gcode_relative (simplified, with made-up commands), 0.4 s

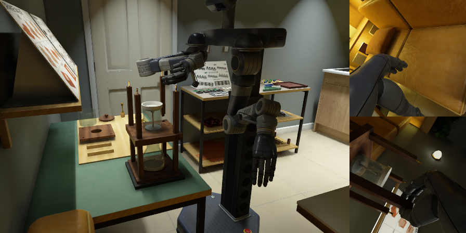R 418 116 369, 97 -8 -23, 8 100 0, 13, tips 15 32 124, 23 60 125, 6 60 125, -10 43 56, -22 42 51. L 223 482 86, 0 0 -100, -70 -72 0, 96, tips 15 12 123, 21 -106 124, 4 -106 125, -13 -107 122, -28 -104 102. Base. Camera 810 1046 547, -41 -86 -32, -90 43 0

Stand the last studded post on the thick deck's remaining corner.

T1 G91 G1 X0.8 Y12.2 Z-5.4 A0.0 B0.0 C0.0 S0.0
T2 G91 G1 X0.0 Y0.3 Z-0.2
